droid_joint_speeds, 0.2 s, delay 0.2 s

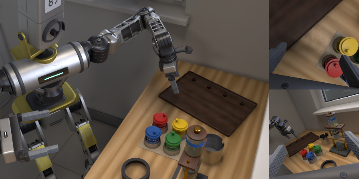R joints 47 31 2 110 -74 80 -13, 434 -141 390, 23 97 -7, 96 -24 -14, 110. L joints 72 105 -56 130 -93 95 74, 298 448 193, 21 23 -95, 75 -67 0, 100. Torso joints 316. Base. Camera 1036 -279 1025, -62 43 -65, 57 82 0

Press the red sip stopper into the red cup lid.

done
